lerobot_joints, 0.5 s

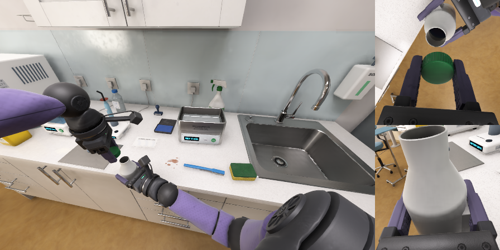R joints 8 13 -28 96 -2 -4 -164, 437 -24 101, 89 45 0, 45 -89 -2, 53. L joints 116 9 -115 73 118 -69 127, 419 -14 220, 10 -12 -99, -94 31 -13, 34. Torso joints 472. Camera 101 -50 500, 65 -46 -60, -58 -82 0
{"right_j1.pos": 7.6, "right_j2.pos": 13.0, "right_j3.pos": -27.6, "right_j4.pos": 95.8, "right_j5.pos": -1.7, "right_j6.pos": -4.5, "right_j7.pos": -163.6, "right_grip.pos": 78, "left_j1.pos": 116.0, "left_j2.pos": 8.6, "left_j3.pos": -115.5, "left_j4.pos": 72.8, "left_j5.pos": 118.4, "left_j6.pos": -69.2, "left_j7.pos": 127.2, "left_grip.pos": 50, "t1.pos": 472.4}

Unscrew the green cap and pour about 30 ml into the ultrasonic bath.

{"right_j1.pos": 13.7, "right_j2.pos": 33.3, "right_j3.pos": -28.6, "right_j4.pos": 98.1, "right_j5.pos": 14.5, "right_j6.pos": -1.6, "right_j7.pos": -145.4, "right_grip.pos": 70, "left_j1.pos": 116.0, "left_j2.pos": 8.7, "left_j3.pos": -115.5, "left_j4.pos": 72.8, "left_j5.pos": 118.4, "left_j6.pos": -69.2, "left_j7.pos": 127.3, "left_grip.pos": 39, "t1.pos": 472.4}
